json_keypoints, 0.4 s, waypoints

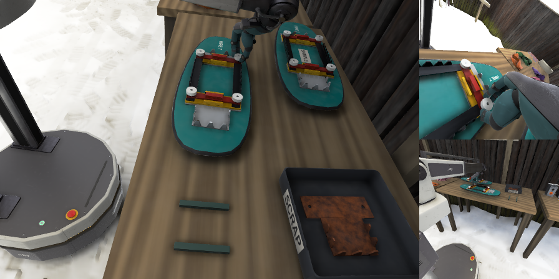R 766 116 920, 0 0 -100, -51 86 0, 21, tips 14 29 122, 24 64 123, 6 64 123, -9 31 75, -17 31 66. Base. Camera 705 -640 1338, 1 68 -73, 99 10 10
{"arm": {"points": [766.3, 115.9, 1039.6, 776.3, 98.2, 919.5, 755.4, 133.1, 919.6], "thumb": [14.4, 28.6, 121.7], "index": [23.6, 64.2, 122.9], "middle": [5.8, 64.4, 122.8], "ring": [-8.6, 30.7, 75.4], "little": [-17.0, 31.3, 66.3]}, "base": [0.0, 0.0, 0.000]}

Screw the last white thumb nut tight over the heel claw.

{"arm": {"points": [766.6, 116.6, 1039.5, 766.4, 103.5, 919.5, 765.3, 129.2, 919.5], "thumb": [16.3, 41.2, 118.7], "index": [22.6, 58.2, 121.9], "middle": [5.8, 59.5, 120.8], "ring": [-8.5, 29.1, 69.2], "little": [-15.6, 30.2, 59.6]}, "base": [0.1, 0.0, 0.000]}
